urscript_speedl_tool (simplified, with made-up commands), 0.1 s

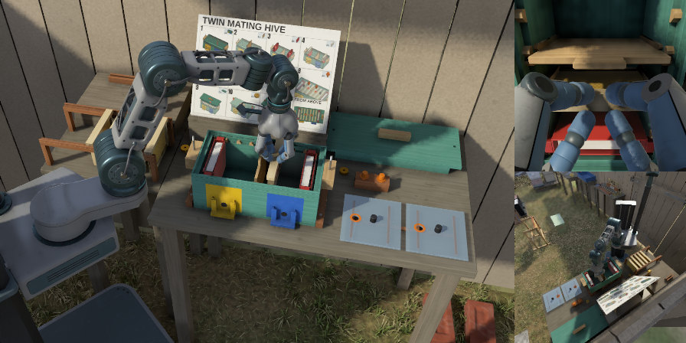R 72 1054 1133, 0 100 0, 83 0 56, 22, tips 0 -21 157, 21 0 157, 0 20 157, -20 0 156. Base. Camera 1223, 1 70 71, 100 -2 0

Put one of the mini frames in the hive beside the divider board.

speedl(in_tool([-0.001, 0.001, 0.049, 0.00, 0.00, 0.00]), a=5)
rq_move(243)
set_thumb([0.000, 0.000, 0.000])
set_index([-0.010, 0.000, -0.005])
set_middle([0.000, 0.000, 0.000])
set_ring([0.000, 0.000, 0.000])
set_base([0.000, 0.000, 0.00])
